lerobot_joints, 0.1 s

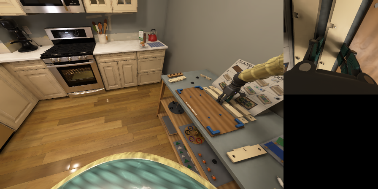R joints 122 18 -3 73 -9 -48 137, 884 -457 22, 0 0 -100, -54 84 -1, 52. Torso joints 623. Base. Camera 129 26 617, 69 23 -68, 32 -95 0
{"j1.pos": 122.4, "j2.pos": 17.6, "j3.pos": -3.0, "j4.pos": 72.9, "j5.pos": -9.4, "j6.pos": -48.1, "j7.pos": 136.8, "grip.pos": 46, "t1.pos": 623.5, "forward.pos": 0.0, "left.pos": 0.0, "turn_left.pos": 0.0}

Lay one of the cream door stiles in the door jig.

{"j1.pos": 122.4, "j2.pos": 17.6, "j3.pos": -3.0, "j4.pos": 72.9, "j5.pos": -9.4, "j6.pos": -48.2, "j7.pos": 136.8, "grip.pos": 36, "t1.pos": 623.5, "forward.pos": 0.1, "left.pos": 0.0, "turn_left.pos": 0.0}
